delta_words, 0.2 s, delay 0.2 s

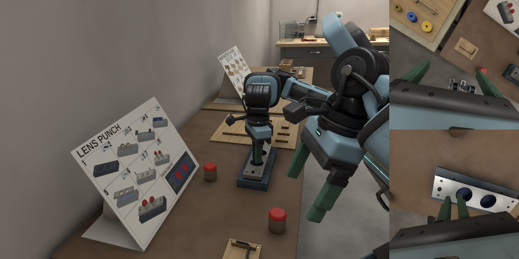R 168 482 842, -1 100 0, -15 0 99, 15. L 164 311 421, -34 94 2, 3 -1 100, 110. Base. Camera 556, -3 40 92, 100 7 0

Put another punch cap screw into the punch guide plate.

R right 45 up 1 away 87 cw 6 open 15 L right 0 tipaway 0 B500500500
